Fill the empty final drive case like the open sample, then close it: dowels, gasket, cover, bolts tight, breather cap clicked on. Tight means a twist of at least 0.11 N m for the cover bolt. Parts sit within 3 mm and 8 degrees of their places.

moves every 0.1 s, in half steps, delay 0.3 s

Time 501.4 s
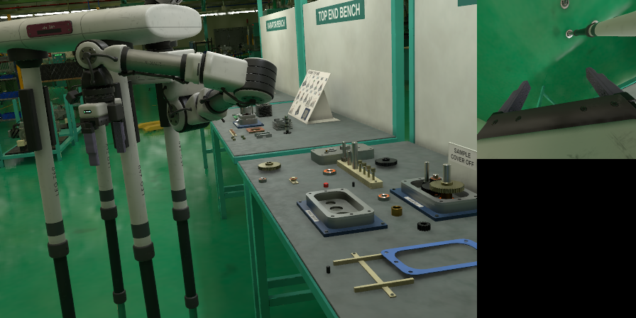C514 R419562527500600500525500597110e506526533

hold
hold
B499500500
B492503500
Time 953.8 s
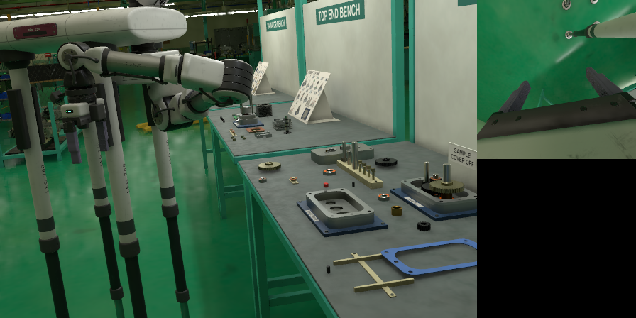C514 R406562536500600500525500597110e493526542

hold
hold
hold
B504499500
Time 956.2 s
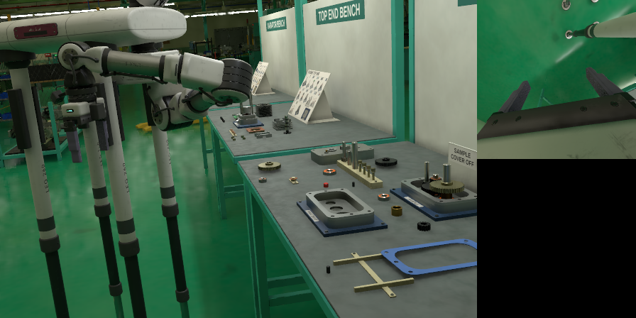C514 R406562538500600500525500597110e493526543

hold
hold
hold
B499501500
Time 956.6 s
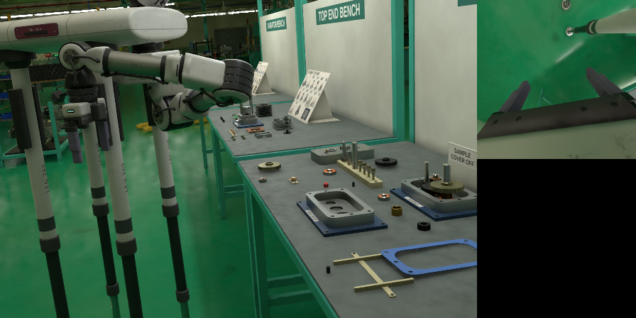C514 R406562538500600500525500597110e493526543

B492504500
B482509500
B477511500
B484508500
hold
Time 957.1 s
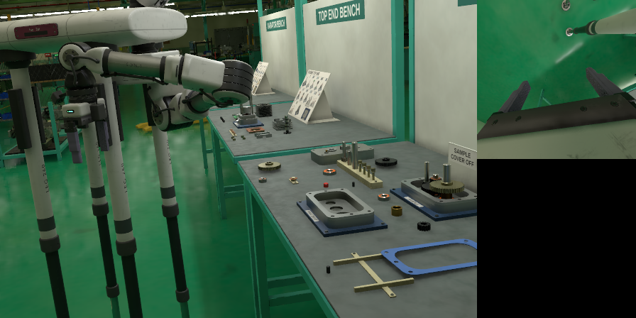C514 R404562540500600500525500597110e491526546

hold
hold
hold
hold
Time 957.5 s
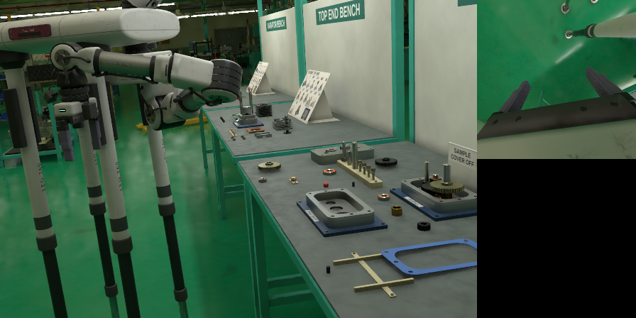C514 R400562543500600500525500597110e487526549

hold
hold
hold
B501499500
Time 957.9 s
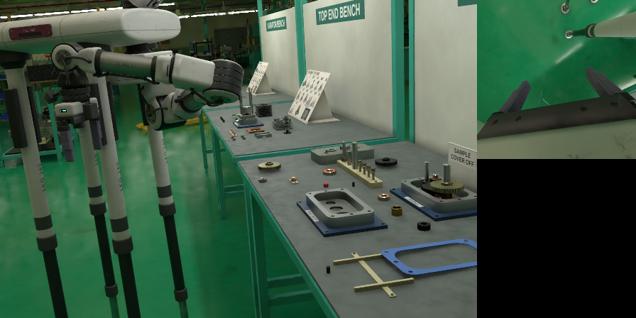C514 R400562543500600500525500597110e487526548

B508495500
B518490500
B521488500
B514492500
hold
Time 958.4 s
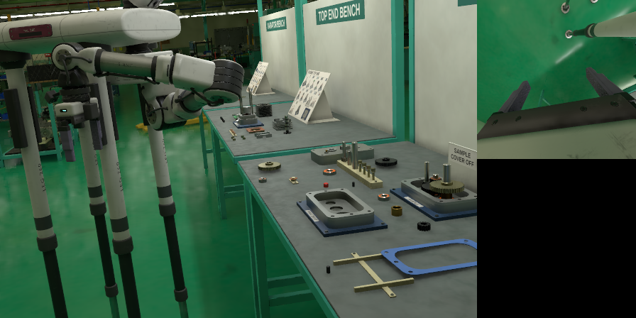C514 R401562542501600500525500597110e488526547

hold
hold
hold
hold
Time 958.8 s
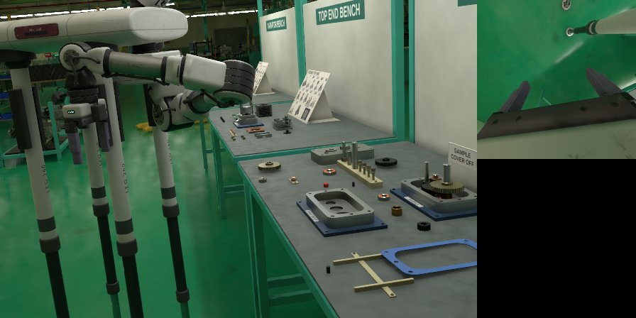C514 R406562537500600500525500597110e493526542

hold
hold
hold
B502499500
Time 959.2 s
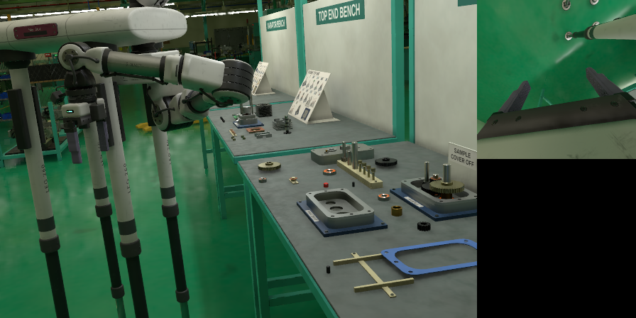C514 R406562537500600500525500597110e493526543

B510496500
B520492500
B524490500
B517493500
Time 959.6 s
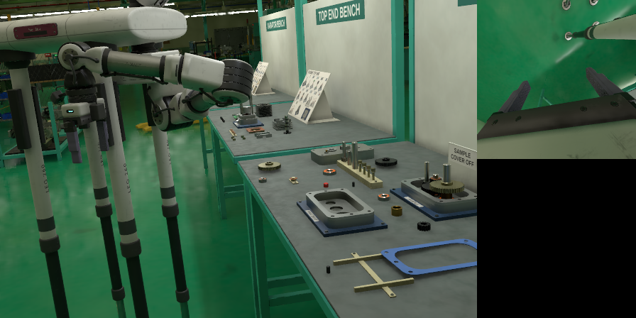C514 R406562537500600500525500597110e493526543

hold
hold
hold
hold
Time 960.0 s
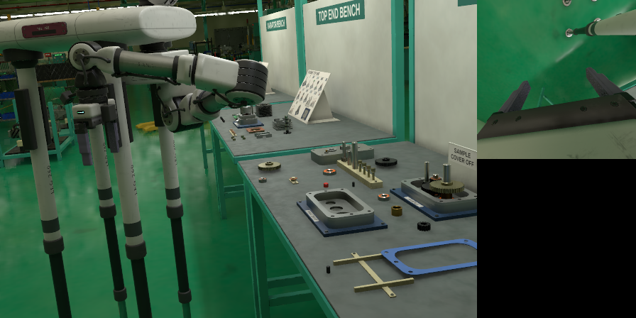C514 R414562531500600500525500597110e500526537

hold
hold
hold
hold
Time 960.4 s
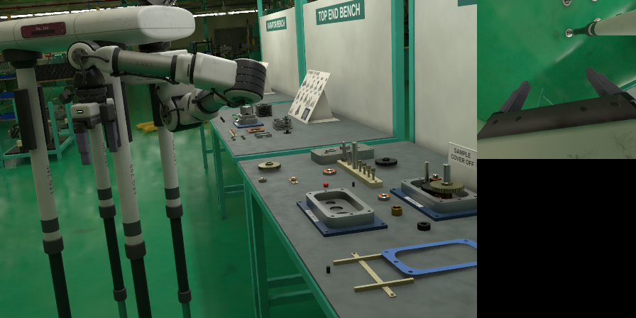C514 R413562532500600500525500597110e500526537

B499501500
B491504500
B480507500
B475509500
B481507500
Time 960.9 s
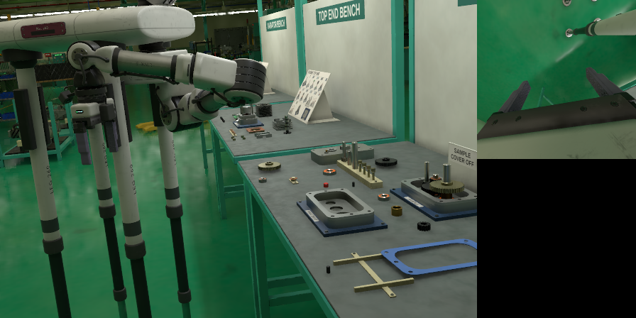C514 R413562532500600500525500597110e499526538

hold
hold
hold
hold
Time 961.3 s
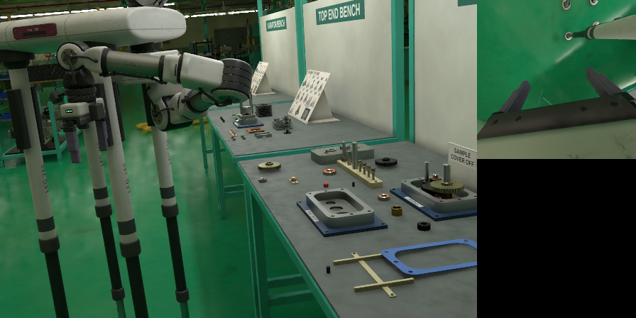C514 R405562538501600500525500597110e493526543

hold
hold
hold
B504499500
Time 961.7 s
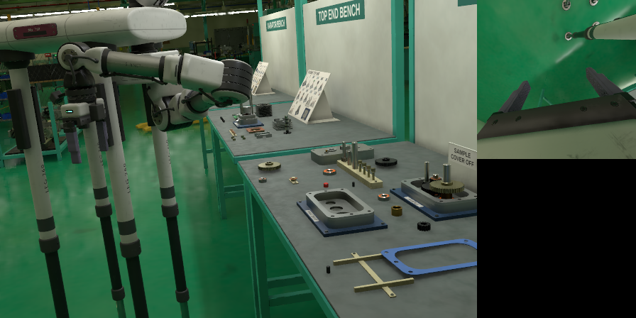C514 R405562537500600500525500597110e493526543

B514496500
B523493500
B523492500
B513495500
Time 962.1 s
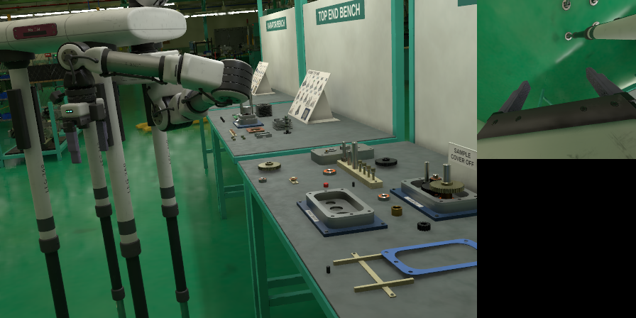C514 R406562537501600500525500597110e495526542

hold
hold
hold
hold
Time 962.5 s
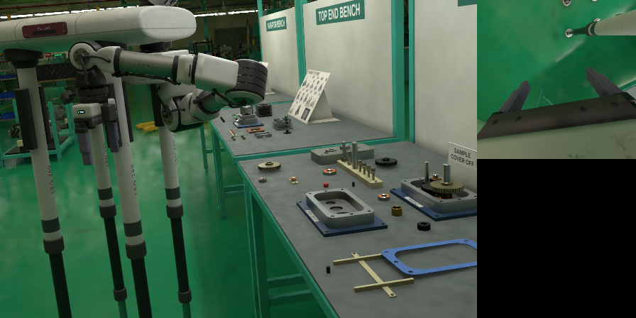C514 R414562532500600500525500597110e501526538

hold
hold
hold
hold
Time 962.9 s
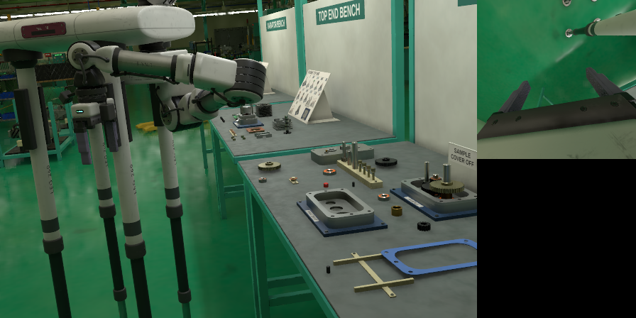C514 R413562532500600500525500597110e500526538

B497501500
B488505500
B479509500
B478509500
B487505500
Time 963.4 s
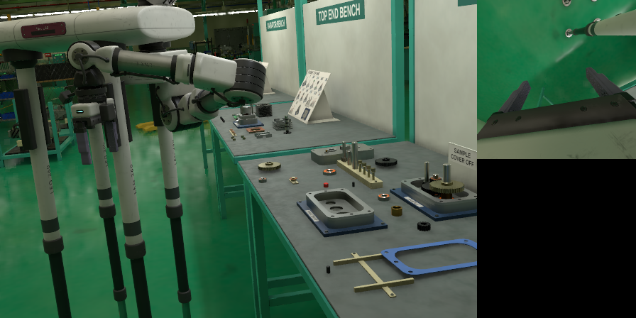C514 R412562533500600500525500597110e498526539

hold
hold
hold
hold
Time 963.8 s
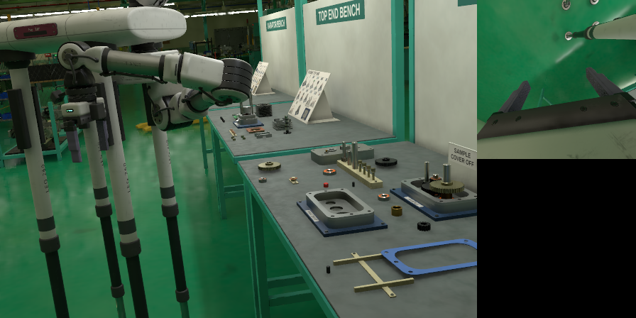C514 R405562538501600500525500597110e493526543

hold
hold
hold
hold
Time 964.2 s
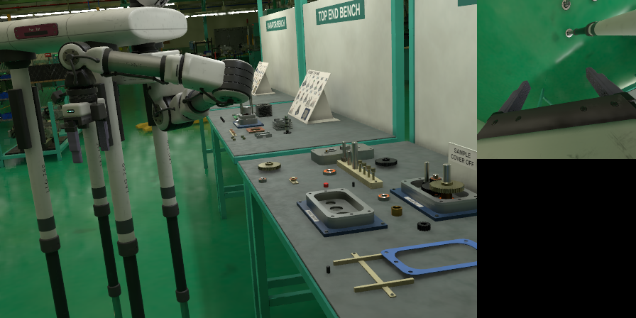C514 R406562538500600500525500597110e493526543

B497501500
B489505500
B481510500
B481510500
B489505500
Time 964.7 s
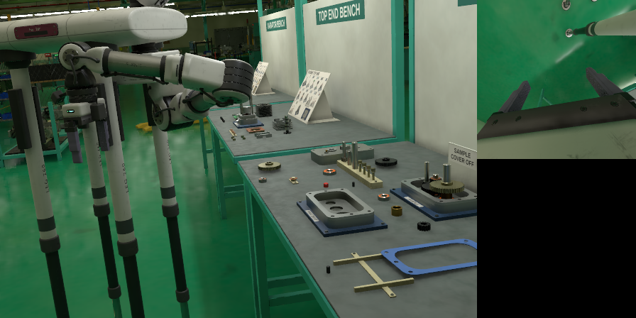C514 R406562538500600500525500597110e493526543

hold
hold
hold
hold
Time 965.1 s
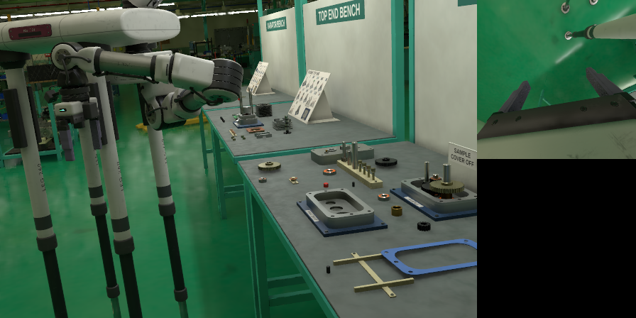C514 R400562543501600500525500597110e487526548

hold
hold
B504499500
B513496500
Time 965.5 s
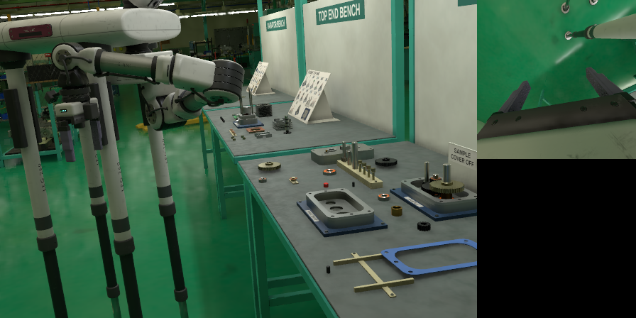C514 R400562543500600500525500597110e488526548

B521493500
B521493500
B511496500
hold
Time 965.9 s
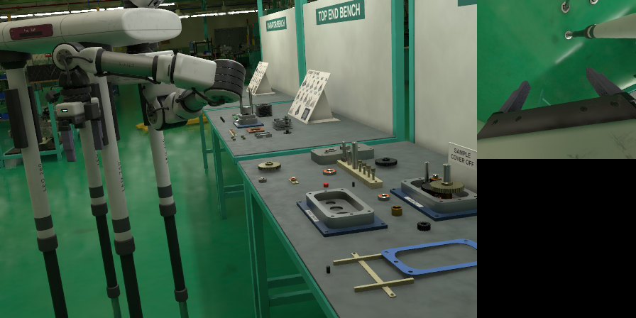C514 R403562541501600500525500597110e492526545

hold
hold
hold
hold
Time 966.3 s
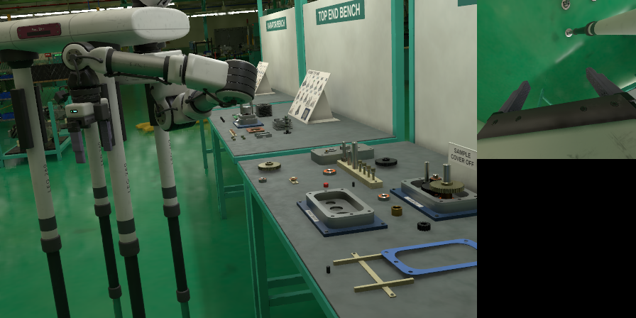C514 R407562538500600500525500597110e494526543

hold
hold
hold
B503498500
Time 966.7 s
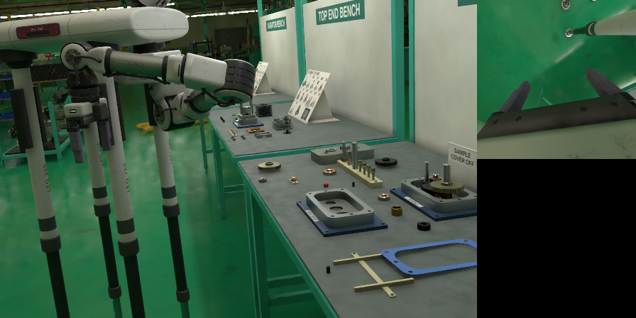C514 R407562538500600500525500597110e494526544

B511492500
B518487500
B518487500
hold
hold
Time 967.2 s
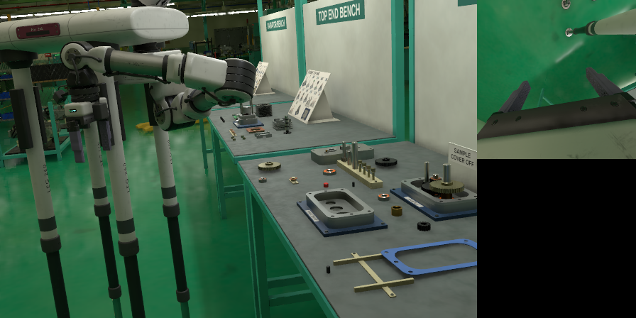C514 R408562537501600500525500597110e496526542

hold
hold
hold
hold
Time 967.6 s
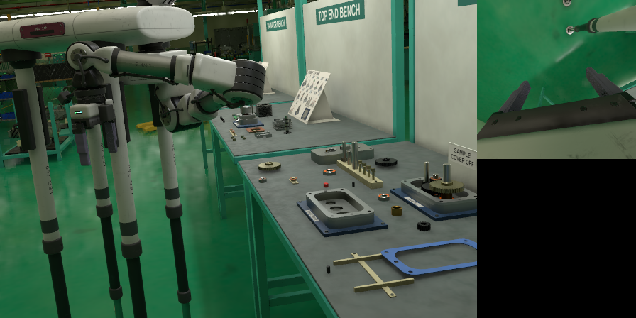C514 R412562532500600500525500597110e499526537

hold
hold
hold
B496502500
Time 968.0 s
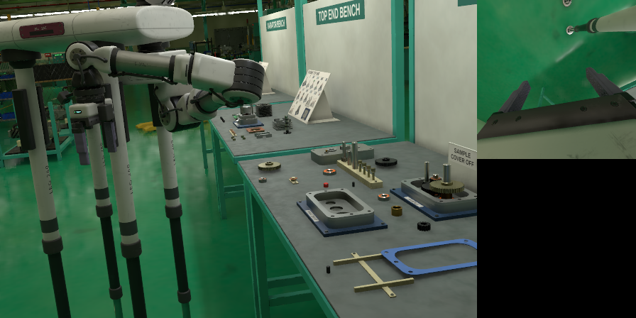C514 R412562532500600500525500597110e499526538

B486505500
B478507500
B480507500
hold
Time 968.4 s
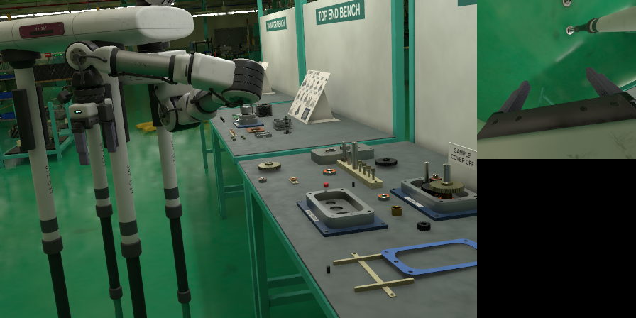C514 R411562533500600500525500597110e497526539

hold
hold
hold
hold
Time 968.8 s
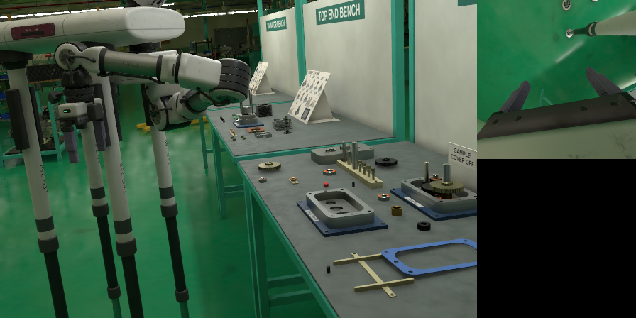C514 R404562537501600500525500597110e492526542

hold
hold
hold
hold
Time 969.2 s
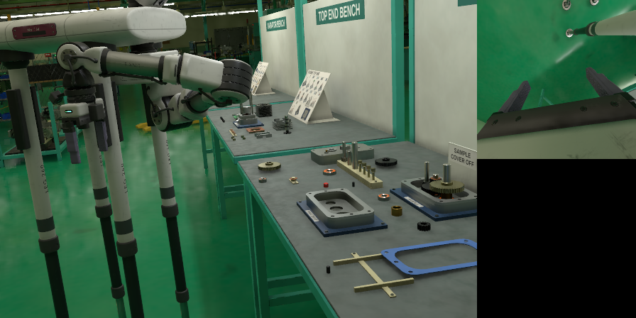C514 R405562537500600500525500597110e493526542

B505498500
B515494500
B523492500
B522492500
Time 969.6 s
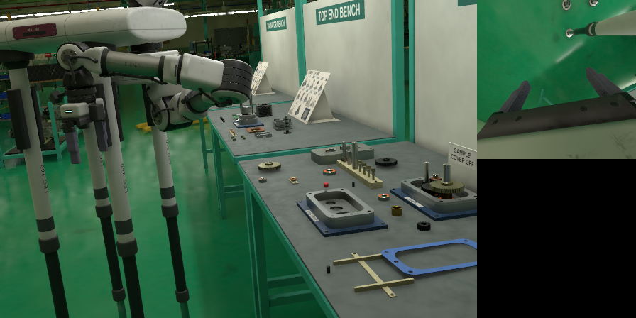C514 R405562537500600500525500597110e493526542

hold
hold
hold
hold
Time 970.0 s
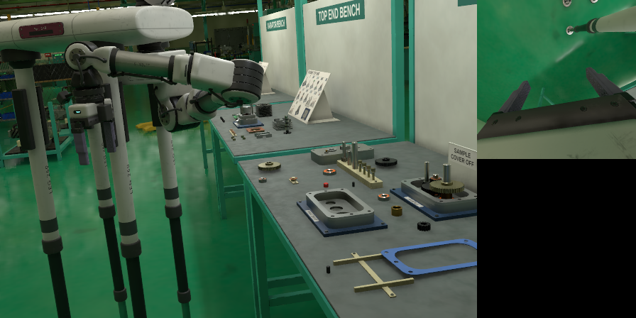C514 R413562531500600500525500597110e500526537

hold
hold
hold
hold
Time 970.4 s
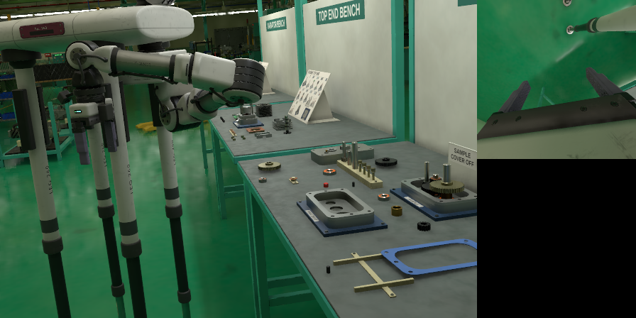C514 R412562532500600500525500597110e500526537

hold
B496502500
B487507500
B479511500
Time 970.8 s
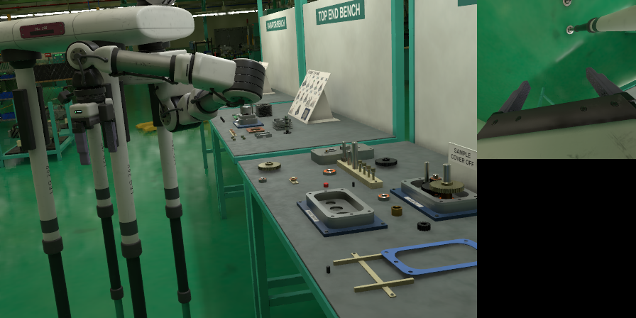C514 R413562532500600500525500597110e500526537

B480511500
hold
hold
hold
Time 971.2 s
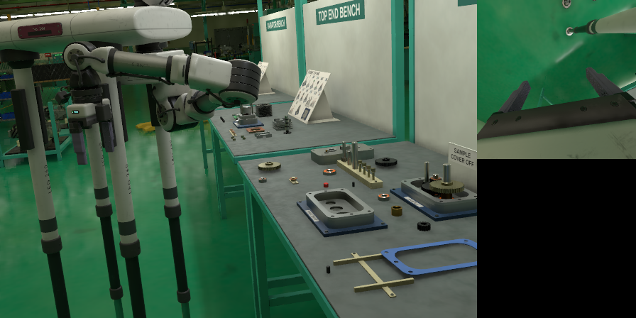C514 R407562536500600500525500597110e494526542

hold
hold
hold
hold
